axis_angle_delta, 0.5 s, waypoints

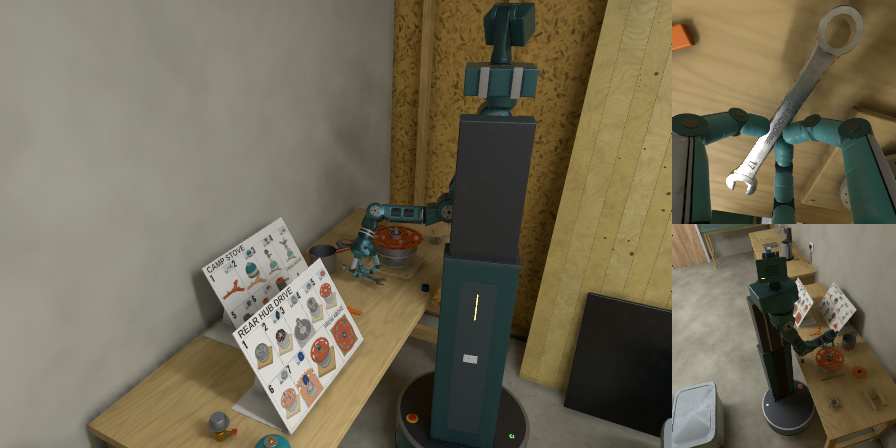R -5 412 37, 0 0 -100, 89 -46 0, 11, tips 0 -24 137, 7 4 136, -8 4 136. Base. Camera -1579 81 996, 87 24 -42, 26 -97 -2

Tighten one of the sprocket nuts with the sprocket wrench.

position: 1.0 0.1 5.9; rotation: 0.98 0.22 0.00 7.2; gripper: 0.0; thumb: 0.0 0.6 -0.3; index: -0.4 -0.3 -0.4; middle: 0.5 -0.3 -0.4
base: 0.0 0.0 0.0
